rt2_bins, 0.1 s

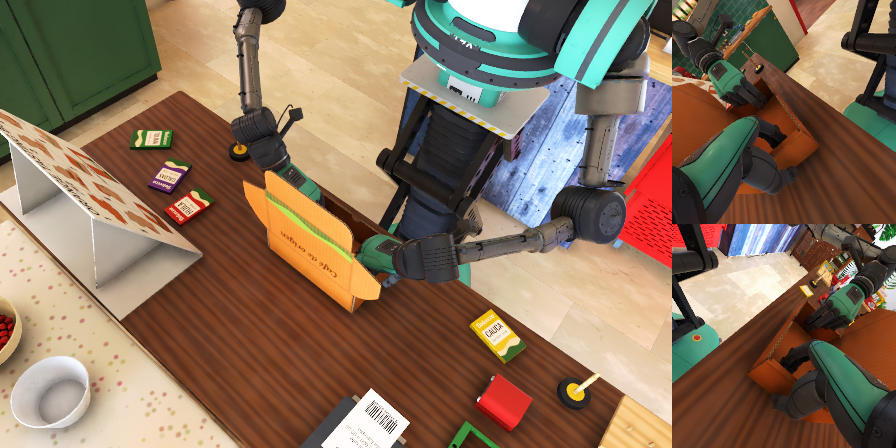R 426 -101 920, 4 1 -100, -8 100 1, 29, tips 14 24 124, 24 69 125, 7 68 125, -10 40 55, -22 40 58. L 435 98 925, 1 -1 -100, 16 99 0, 23, tips 16 -27 124, 23 -66 125, 6 -65 124, -10 -43 55, -22 -41 53. Base. Camera 913 310 1750, -50 -34 -80, -63 78 6

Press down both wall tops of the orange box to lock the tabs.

0 128 128 128 128 128 128 178 129 129 128 128 128 128 128 128 128 128 128 128 128 128 128 128 128 128 128 128 128 181 128 128 128 128 128 128 128 128 128 128 128 133 128 128 127 128 128 128
